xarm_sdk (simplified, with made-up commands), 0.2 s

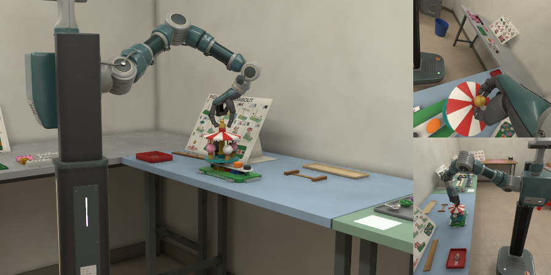R 105 -577 190, 0 -1 -100, 68 73 -1, 33, tips 15 23 124, 24 70 125, 6 71 125, -10 41 65, -21 39 59. Base. Camera -1556 307 424, 89 -44 -15, -44 -90 0
arm.set_servo_cartesian([105.4, -576.9, 190.0, -179.5, 0.5, 137.2])
arm.set_gripper_position(290)
arm.move_thumb(15.0, 22.7, 124.3)
arm.move_index(23.6, 70.4, 125.0)
arm.move_middle(6.0, 70.6, 125.0)
arm.move_ring(-10.1, 40.7, 65.3)
arm.move_little(-21.3, 38.7, 59.0)
base.move(0.0, 0.0, 0.0)

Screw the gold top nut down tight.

arm.set_servo_cartesian([106.4, -576.6, 190.5, -179.7, 0.4, 165.1])
arm.set_gripper_position(294)
arm.move_thumb(15.1, 22.5, 124.3)
arm.move_index(23.6, 69.9, 124.9)
arm.move_middle(6.0, 70.2, 124.9)
arm.move_ring(-10.1, 40.7, 65.9)
arm.move_little(-21.2, 38.8, 59.3)
base.move(0.0, -0.1, 0.0)
